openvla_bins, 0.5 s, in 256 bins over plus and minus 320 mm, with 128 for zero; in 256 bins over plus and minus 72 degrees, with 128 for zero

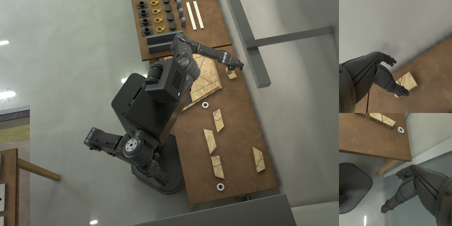R -54 347 1537, -26 21 94, 84 54 11, 81, tips 13 -10 103, 18 89 104, 3 90 105, -11 90 102, -24 88 86. L 422 -273 1780, 3 37 93, -94 32 -10, 76, tips 13 4 104, 19 -85 105, 5 -85 106, -8 -34 55, -18 -32 50. Base. Camera 1645, -3 -38 -93

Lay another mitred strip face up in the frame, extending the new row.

128 128 128 128 128 128 255 128 128 128 128 128 128 128 128 128 128 128 128 128 128 128 125 126 148 128 129 130 199 128 127 128 128 128 128 128 128 128 128 128 128 128 128 128 128 128 128
